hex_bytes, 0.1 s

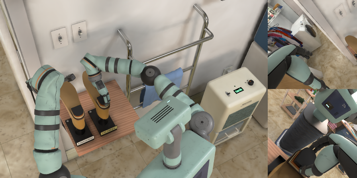R -96 1301 932, 2 100 -1, 50 -2 -87, 48, tips 13 8 104, 18 68 106, 3 68 105. L -277 908 659, 0 100 0, 73 0 -68, 81, tips 13 10 103, 18 -89 104, 3 -90 105. Base. Camera 1559, 3 79 61, 100 -4 0

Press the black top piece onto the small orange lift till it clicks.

7FB80581A80080080098F800800800800800800800800800800800800800800800000800800800800800800800800800800800800
